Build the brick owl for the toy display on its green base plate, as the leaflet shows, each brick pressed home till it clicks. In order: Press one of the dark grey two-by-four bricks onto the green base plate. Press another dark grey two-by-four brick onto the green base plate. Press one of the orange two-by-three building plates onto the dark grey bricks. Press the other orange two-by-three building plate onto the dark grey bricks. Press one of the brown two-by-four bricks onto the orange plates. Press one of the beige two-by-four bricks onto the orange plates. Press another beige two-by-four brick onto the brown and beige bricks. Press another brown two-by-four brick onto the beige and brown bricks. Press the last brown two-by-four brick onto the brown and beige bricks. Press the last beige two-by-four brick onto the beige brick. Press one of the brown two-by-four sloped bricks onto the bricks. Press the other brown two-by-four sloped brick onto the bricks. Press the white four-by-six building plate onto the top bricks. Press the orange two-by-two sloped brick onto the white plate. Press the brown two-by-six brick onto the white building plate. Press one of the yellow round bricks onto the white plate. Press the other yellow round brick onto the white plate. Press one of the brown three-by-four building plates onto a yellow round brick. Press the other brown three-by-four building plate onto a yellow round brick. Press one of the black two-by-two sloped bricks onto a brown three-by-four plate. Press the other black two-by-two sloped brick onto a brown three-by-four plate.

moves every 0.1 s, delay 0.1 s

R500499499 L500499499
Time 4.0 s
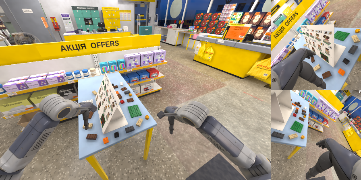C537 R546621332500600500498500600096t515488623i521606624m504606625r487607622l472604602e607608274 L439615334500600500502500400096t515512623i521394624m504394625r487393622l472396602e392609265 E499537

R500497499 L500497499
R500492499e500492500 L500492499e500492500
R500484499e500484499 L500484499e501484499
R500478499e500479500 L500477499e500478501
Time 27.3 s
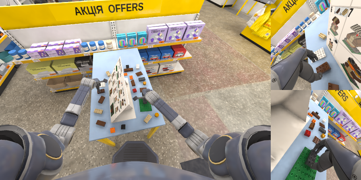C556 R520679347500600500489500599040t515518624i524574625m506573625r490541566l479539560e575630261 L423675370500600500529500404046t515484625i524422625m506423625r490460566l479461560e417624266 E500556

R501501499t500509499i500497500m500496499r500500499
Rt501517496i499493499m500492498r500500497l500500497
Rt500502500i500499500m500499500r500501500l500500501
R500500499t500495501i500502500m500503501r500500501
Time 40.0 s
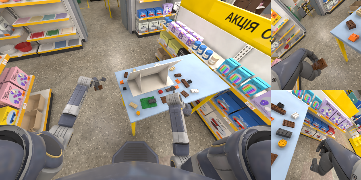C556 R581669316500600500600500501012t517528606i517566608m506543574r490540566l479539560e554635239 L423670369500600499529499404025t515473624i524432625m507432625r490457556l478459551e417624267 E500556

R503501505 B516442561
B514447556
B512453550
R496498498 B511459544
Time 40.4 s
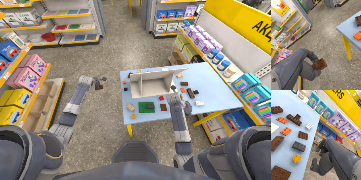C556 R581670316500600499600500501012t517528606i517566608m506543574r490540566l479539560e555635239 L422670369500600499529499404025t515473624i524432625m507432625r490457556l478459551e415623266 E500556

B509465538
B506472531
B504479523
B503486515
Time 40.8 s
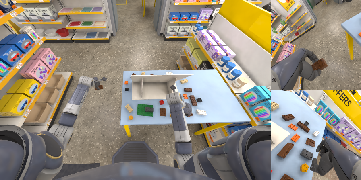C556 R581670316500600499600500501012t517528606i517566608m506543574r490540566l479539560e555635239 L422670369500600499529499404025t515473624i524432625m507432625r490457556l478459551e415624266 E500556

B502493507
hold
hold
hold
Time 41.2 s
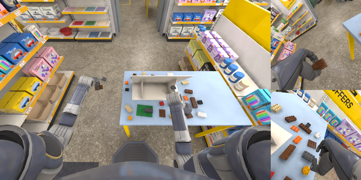C556 R581670316500600500600500501012t517528606i517566608m506543574r490540566l479539560e556635239 L423670369500600499529499404025t515473624i524432625m507432625r490457556l478459551e416624266 E500556

hold
hold
R505508498
R508516498
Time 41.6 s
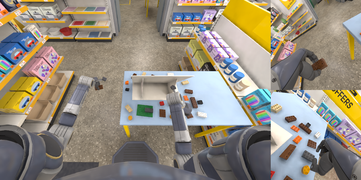C556 R582671316500600500600500501012t517528606i517566608m506543574r490540566l479539560e555635239 L423670369500600499529499404025t515473624i524432625m507432625r490457556l478459551e416624266 E500556

R509517498
R508515498
R505509498501501500500
hold
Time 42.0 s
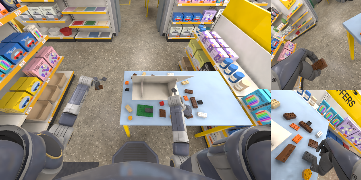C556 R585677316500600500600500500012t517528606i517566608m506543574r490540566l479539560e551635237 L423670369500600499529499404025t515473624i524432625m507432625r490457556l478459551e416624266 E500556

R501499499500500500500
hold
hold
R500500499
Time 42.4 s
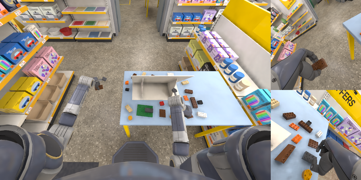C556 R585677316500600500600500500012t517528606i517566608m506543574r490540566l479539560e551635237 L423670369500600499529499404025t515473624i524432625m507432625r490457556l478459551e416624266 E500556

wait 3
R499507498500499500500
R498515498
R499518498500499500500
R500517498
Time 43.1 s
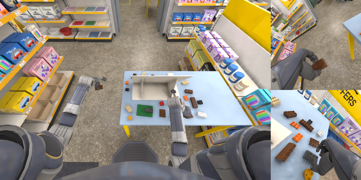C556 R584681316500600500600500501012t517528606i517566608m506543574r490540566l479539560e549635237 L423670369500600499529499404025t515473624i524432625m507432625r490457556l478459551e416624266 E500556

R500514498501499500500
R500510499501499500500t500504500i500496500
R500505499t500505500i500495500
Ri501495500
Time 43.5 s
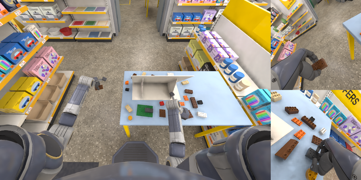C556 R584687316500600500600500503010t517529606i517565608m506543574r490540566l479539560e547634236 L423670369500600499529499404025t515473624i524432625m507432625r490457556l478459551e416624266 E500556

Rt500501500i500501500
Rt501501498i501497498m500500499l500500499
Rt501505497i501493496m500500497r501500497l501500497
Rt501507496i502490495
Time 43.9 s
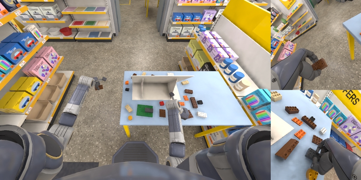C556 R584687316500600500600500503007t518531606i518563608m506543574r490540566l478539559e547634236 L423670369500600499529499404025t515473624i524432625m507432625r490457556l478459551e416624266 E500556

Rt500506497i501493497m500500497r500500497
Rt500505498i501495498m500500497r500500497l501500497
R500498499t500503499m500500497r500500497
R500488499i501495499m500500497r500500497
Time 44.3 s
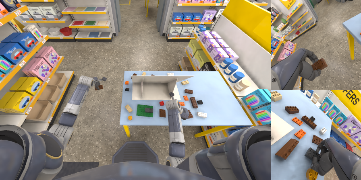C556 R584687316500600500600500503007t518531606i518563608m506543570r490540563l479539556e547634236 L423670369500600499529499404025t515473624i524432625m507432625r490457556l478459551e416624266 E500556

R497477500500498500500m500500497r500500497l500500498
R482476502500490500500m500500497
R465482504500481500500
R455490506500475500500t500505498i501495497m500501498r500501498l500501499e471492483
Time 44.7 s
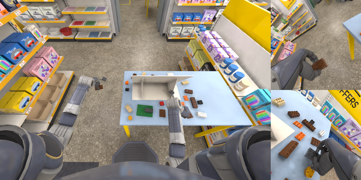C556 R578679317500600500599500513007t518531607i518562609m506543566r491540559l479539553e541633233 L423670369500600499529499404025t515473624i524432625m507432625r490457556l478459551e416624266 E500556

R449496507500471500500t500504498m500501498
R447499508500469500500l500501499
R447501508500469500500m500501499r499502499l500501499
R448501507501470500500
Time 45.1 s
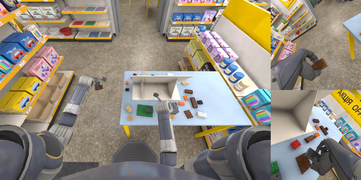C556 R556677320500600499583500555007t518531607i518562608m506544564r491541557l479540552e536631225 L423670369500600499529499404025t515473624i524432625m507432625r490457556l478459551e417624266 E500556

R447500507501470500500
R447500508500470501500
R448500508500470501500e514505506
R450501507500471501500t500505497i501494497r500501499e516506511
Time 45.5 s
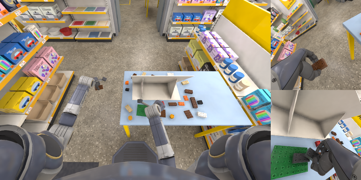C556 R532678324500600500549500587008t518531607i518562608m506545563r490542557l478541552e540632225 L423670369500600499529499404025t515473624i524432625m507432625r490457556l478459551e417624266 E500556

R454500507500474501500t500506497i501493497l500501499e522508518
R464500506501479500500t500507496i501492496
R475500504501485500500t500508496i501491496
R487500501500492501500t500507497i501492496m500500499
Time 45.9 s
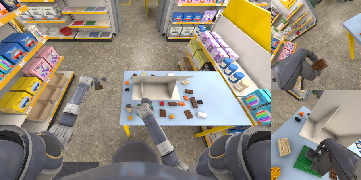C556 R513678326501600500515500599008t518531606i518562608m506545563r490543556l478542551e550634233 L423670369500600499529499404025t515473624i524432625m507432625r490457556l478459551e417624266 E500556

Rt500504498i501495497
Rt500503498
Rm500500501
Ri501495498l500500501
